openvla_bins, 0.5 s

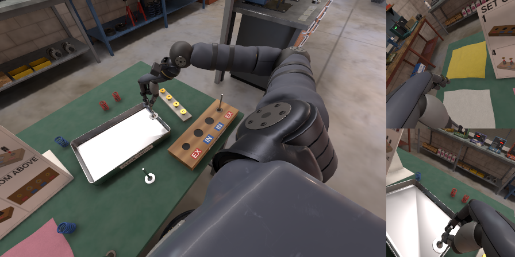R -167 -99 591, -18 77 61, -89 -39 23, 0, tips 17 37 124, 17 53 126, 6 45 63, -10 43 56, -22 42 51. L -605 433 103, 0 57 82, 100 7 -5, 96, tips 15 12 123, 21 -106 124, 4 -106 125, -13 -107 122, -28 -104 102. Base. Head -50 55. Camera 574, 0 -57 -82

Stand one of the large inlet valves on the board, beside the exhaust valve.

183 129 129 128 115 111 1 127 127 128 128 128 128 128 128 128 128 128 128 128 128 128 128 128 128 128 128 128 255 128 128 128 128 128 128 128 128 128 128 128 128 128 128 128 128 128 128 128 128
